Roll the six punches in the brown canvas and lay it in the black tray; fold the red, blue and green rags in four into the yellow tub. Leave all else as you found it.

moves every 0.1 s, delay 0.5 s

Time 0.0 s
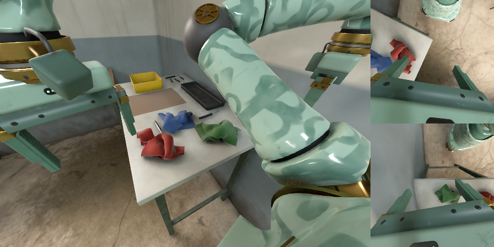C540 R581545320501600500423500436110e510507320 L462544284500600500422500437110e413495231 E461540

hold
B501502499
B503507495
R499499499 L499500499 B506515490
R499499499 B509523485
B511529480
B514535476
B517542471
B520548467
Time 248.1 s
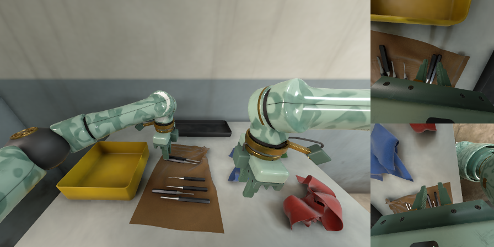C532 R537577294500600500491500400028e608522279 L482593338500600500519500598027e422547298 E500532

L505502501
L505502501500501500504
L504502501
L504503500
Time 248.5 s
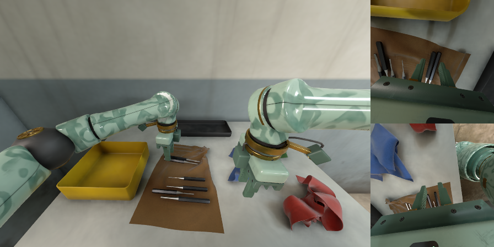C532 R537577294500600500491500400028e608522279 L485594338500600500519500598034e424547298 E500532

L503504500
L502504501
L501504500
L501505499
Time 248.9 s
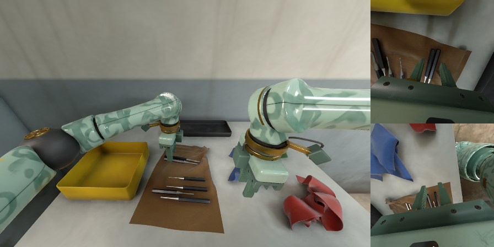C532 R537577294500600500491500400028e608522279 L487595339500600499520501598038e427548299 E500532

L500505499e500507500
L500505500e500508500
L500504500
hold
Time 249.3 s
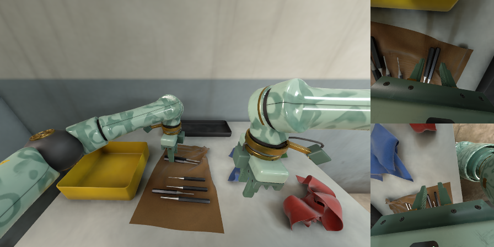C532 R537577294500600500491500400028e608522279 L488597340500600499520501598038e428549299 E500532

hold
L500499499501500500497
hold
L500500499500500500497
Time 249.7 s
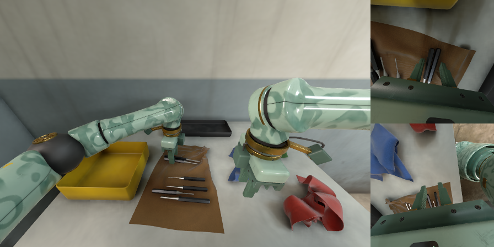C532 R537576294500600500491500400028e608522279 L488599339500600499520501598038e428551299 E500532

hold
L500499500500500500497
L500499500
L500499499500500500497
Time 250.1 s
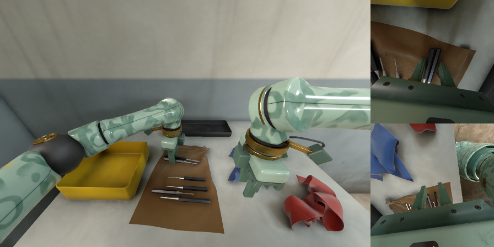C532 R537576294500600500491500400028e608522279 L488599339500600500520500598035e428552299 E500532

hold
L499500500500500500497
hold
L500499499500500500497
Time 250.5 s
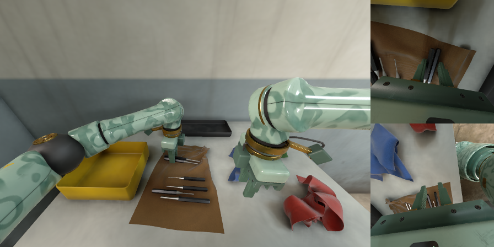C532 R537576294500600500491500400028e608522279 L488599339500600500520500598029e428552299 E500532

L500499499
hold
hold
hold
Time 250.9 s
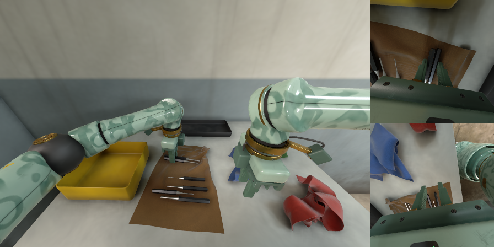C532 R537576294500600500491500400028e608522279 L488599339500600500520500598026e428552299 E500532

hold
hold
hold
hold
